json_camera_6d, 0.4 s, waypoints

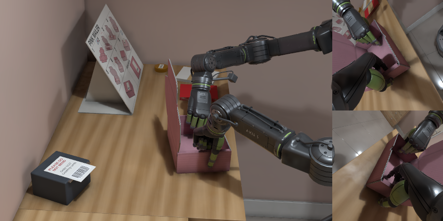R 107 71 1656, -18 86 48, 6 49 -87, 45, tips 15 5 124, 15 84 126, 6 44 74, -10 41 66, -22 39 59. L 124 146 1486, -14 94 32, 16 34 -93, 7, tips 16 -32 124, 17 -59 123, 6 -50 67, -11 -43 56, -22 -42 51. Base. Camera 872, 3 -88 -48
{"right": {"position": [0.107, 0.071, 1.656], "rotation": [0.983, 0.124, 0.138, 0.060, 0.491, -0.869], "gripper": 0.045, "thumb": [0.015, 0.005, 0.124], "index": [0.015, 0.084, 0.126], "middle": [0.006, 0.044, 0.074], "ring": [-0.010, 0.041, 0.066], "little": [-0.022, 0.039, 0.059]}, "left": {"position": [0.124, 0.146, 1.486], "rotation": [0.977, 0.084, 0.197, 0.158, 0.340, -0.927], "gripper": 0.007, "thumb": [0.016, -0.032, 0.124], "index": [0.017, -0.059, 0.123], "middle": [0.006, -0.050, 0.067], "ring": [-0.011, -0.043, 0.056], "little": [-0.022, -0.042, 0.051]}, "base": [0.000, 0.000, 0.000]}

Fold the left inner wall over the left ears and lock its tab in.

{"right": {"position": [0.107, 0.080, 1.664], "rotation": [0.984, 0.118, 0.136, 0.055, 0.520, -0.852], "gripper": 0.047, "thumb": [0.015, 0.004, 0.124], "index": [0.015, 0.091, 0.125], "middle": [0.006, 0.044, 0.074], "ring": [-0.010, 0.041, 0.065], "little": [-0.021, 0.039, 0.059]}, "left": {"position": [0.124, 0.136, 1.480], "rotation": [0.973, 0.071, 0.220, 0.155, 0.506, -0.849], "gripper": 0.008, "thumb": [0.016, -0.029, 0.124], "index": [0.017, -0.058, 0.123], "middle": [0.006, -0.049, 0.066], "ring": [-0.011, -0.043, 0.057], "little": [-0.022, -0.042, 0.052]}, "base": [0.000, 0.000, 0.000]}
